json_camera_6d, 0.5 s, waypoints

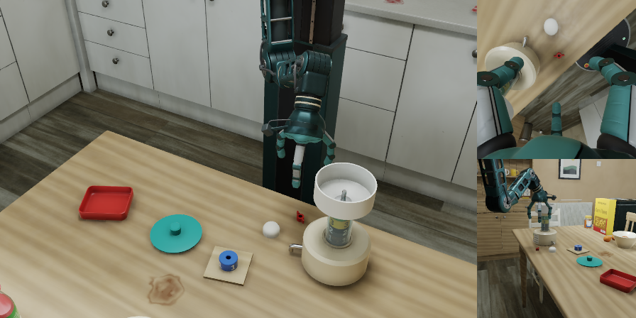R 155 14 1268, 1 78 62, 29 -60 75, 116, tips 0 -67 153, 57 33 153, -57 33 153. Camera 1009, -1 -78 -63
{"arm": {"position": [0.155, 0.014, 1.268], "rotation": [-0.957, -0.169, 0.235, 0.289, -0.598, 0.748], "gripper": 0.116, "thumb": [0.000, -0.067, 0.153], "index": [0.057, 0.033, 0.153], "middle": [-0.057, 0.033, 0.153]}}

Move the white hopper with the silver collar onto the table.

{"arm": {"position": [0.177, -0.028, 1.183], "rotation": [-0.962, -0.162, 0.222, 0.274, -0.605, 0.748], "gripper": 0.148, "thumb": [0.000, -0.082, 0.153], "index": [0.071, 0.041, 0.153], "middle": [-0.071, 0.041, 0.153]}}
